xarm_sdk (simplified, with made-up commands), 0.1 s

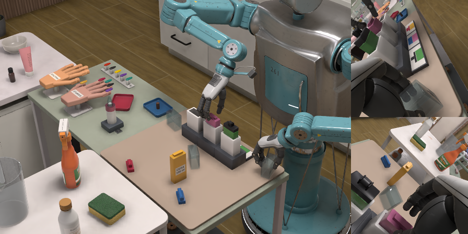R 459 -45 159, 1 -1 -100, 100 0 1, 36, tips 15 21 124, 21 72 125, 4 73 126. L 413 174 52, 0 0 -100, -30 95 0, 26, tips 15 -26 124, 21 -67 125, 4 -67 125. Base. Camera 1556 1146 1279, -51 -64 -57, -77 63 -3
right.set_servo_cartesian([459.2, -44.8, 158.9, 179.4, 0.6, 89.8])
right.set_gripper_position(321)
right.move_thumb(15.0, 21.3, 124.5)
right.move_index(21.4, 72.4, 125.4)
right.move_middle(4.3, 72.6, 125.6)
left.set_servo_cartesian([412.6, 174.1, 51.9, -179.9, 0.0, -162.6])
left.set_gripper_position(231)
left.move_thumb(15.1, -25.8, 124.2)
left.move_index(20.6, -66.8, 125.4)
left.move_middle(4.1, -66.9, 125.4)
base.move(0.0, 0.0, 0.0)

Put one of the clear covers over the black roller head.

right.set_servo_cartesian([461.4, -43.7, 209.0, 179.4, 0.6, 89.8])
right.set_gripper_position(326)
right.move_thumb(15.2, 21.5, 124.5)
right.move_index(21.6, 72.7, 125.4)
right.move_middle(4.3, 72.9, 125.5)
left.set_gripper_position(101)
left.move_thumb(16.2, -42.2, 120.1)
left.move_index(20.9, -56.8, 123.0)
left.move_middle(4.3, -61.5, 123.8)
base.move(-0.1, 0.2, 0.0)
